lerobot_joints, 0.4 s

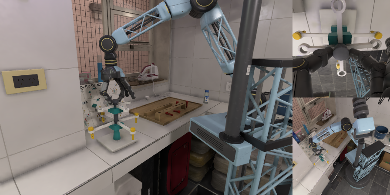R joints -51 25 16 95 -9 64 140, 358 581 251, 1 -6 -100, 36 -93 6, 31, tips 0 -29 175, 30 99 175, 0 25 177, -30 99 175. Torso joints 501. Base. Camera -502 727 503, 90 -34 -27, -35 -94 1
{"j1.pos": -51.5, "j2.pos": 24.8, "j3.pos": 16.1, "j4.pos": 95.0, "j5.pos": -9.4, "j6.pos": 64.4, "j7.pos": 139.7, "grip.pos": 20, "thumb_x.pos": 0.0, "thumb_y.pos": -28.7, "thumb_z.pos": 175.4, "index_x.pos": 30.3, "index_y.pos": 99.0, "index_z.pos": 175.1, "middle_x.pos": 0.0, "middle_y.pos": 25.3, "middle_z.pos": 177.4, "ring_x.pos": -30.3, "ring_y.pos": 99.0, "ring_z.pos": 175.1, "t1.pos": 501.2, "forward.pos": 0.0, "left.pos": 0.0, "turn_left.pos": 0.0}

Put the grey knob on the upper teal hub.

{"j1.pos": -53.0, "j2.pos": 24.0, "j3.pos": 13.6, "j4.pos": 95.4, "j5.pos": -7.8, "j6.pos": 63.7, "j7.pos": 150.6, "grip.pos": 12, "thumb_x.pos": 0.0, "thumb_y.pos": -29.8, "thumb_z.pos": 175.4, "index_x.pos": 30.3, "index_y.pos": 98.8, "index_z.pos": 175.2, "middle_x.pos": 0.0, "middle_y.pos": 26.5, "middle_z.pos": 177.6, "ring_x.pos": -30.3, "ring_y.pos": 98.8, "ring_z.pos": 175.2, "t1.pos": 501.4, "forward.pos": 0.0, "left.pos": 0.1, "turn_left.pos": 0.0}
